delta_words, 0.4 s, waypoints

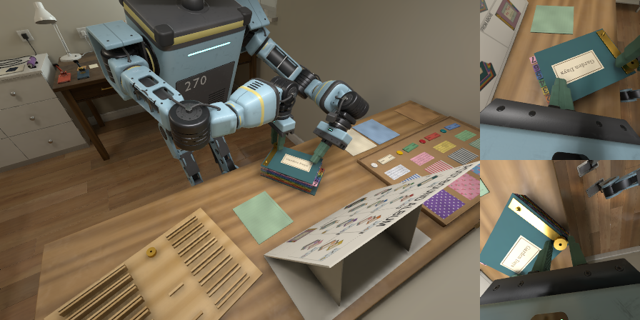R 118 528 639, 0 100 -1, -42 0 91, 31. L 236 533 556, -55 72 -43, -46 17 87, 0. Base. Camera 600, -2 69 73, 100 3 0

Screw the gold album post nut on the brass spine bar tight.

R right 0 ccw 55 tipleft 1 L left 1 down 4 away 1 tipaway 1
